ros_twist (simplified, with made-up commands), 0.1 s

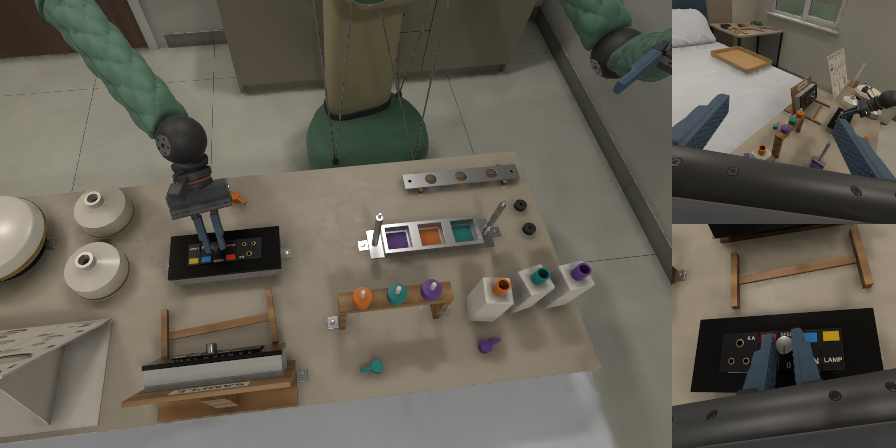R 684 -627 78, 68 -2 -73, -4 -100 -1, 17. L 870 8 428, 33 -93 -18, -95 -32 -5, 110. Camera 1105 -517 835, -45 15 -88, 32 95 0

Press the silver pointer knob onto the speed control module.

right_twist: {linear: {x: -0.005, y: -0.003, z: -0.020}, angular: {x: 0.00, y: 0.00, z: 0.00}}
right_gripper: {position: 0.000}
left_twist: {linear: {x: 0.000, y: -0.001, z: 0.000}, angular: {x: 0.00, y: 0.00, z: 0.00}}
left_gripper: {position: 0.110}
